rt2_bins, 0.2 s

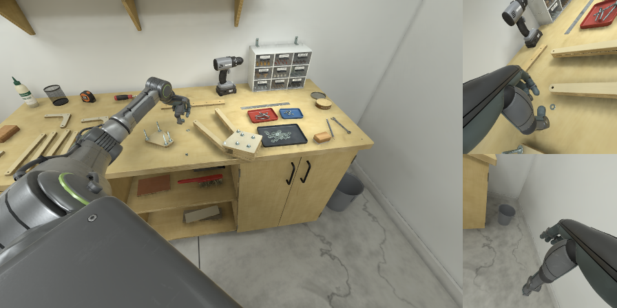R 688 -494 975, 0 0 -100, 100 0 0, 114, tips 18 -13 147, 25 124 148, 5 125 149, -15 125 145, -33 123 122. L 662 731 965, 0 0 -100, -94 -35 1, 16, tips 20 -32 128, 20 -80 130, 8 -52 88, -12 -48 78, -26 -47 71. Camera 122 50 1545, 58 42 -70, 59 -81 0

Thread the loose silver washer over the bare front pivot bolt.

0 128 128 128 128 128 128 0 128 128 128 128 128 128 128 128 128 128 128 128 128 128 128 128 128 117 128 128 128 218 128 128 128 128 128 128 128 128 128 128 128 128 128 128 128
